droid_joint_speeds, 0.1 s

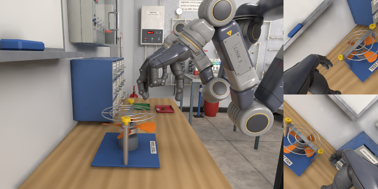R joints -33 39 40 116 -14 -110 -27, 474 -174 250, 0 0 -100, 99 17 0, 70, tips 14 4 124, 24 89 125, 6 89 125, -10 40 66, -22 39 60. L joints -16 33 20 117 -2 -112 -16, 472 182 251, 1 0 -100, -99 17 -1, 70, tips 15 -4 125, 24 -89 125, 6 -89 125, -10 -41 66, -21 -39 60. Torso joints 536. Base. Camera 521 693 359, 1 -98 -21, -100 -1 2

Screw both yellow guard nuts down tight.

done
